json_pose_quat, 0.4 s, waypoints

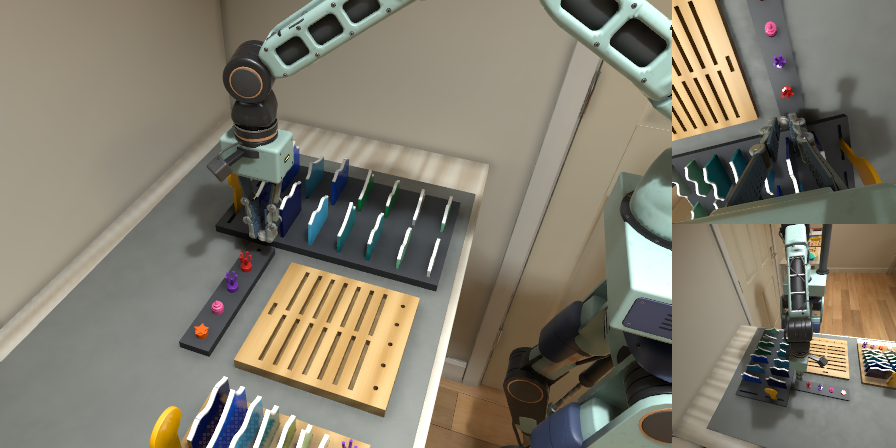R 633 101 91, 0 0 -100, 100 1 0, 17. Base. Camera 308 710 688, 23 -72 -65, -94 -34 4
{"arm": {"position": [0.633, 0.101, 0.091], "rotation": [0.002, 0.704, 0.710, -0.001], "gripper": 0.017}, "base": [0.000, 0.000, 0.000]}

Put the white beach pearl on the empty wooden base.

{"arm": {"position": [0.501, 0.176, 0.095], "rotation": [0.001, 0.704, 0.710, -0.003], "gripper": 0.000}}
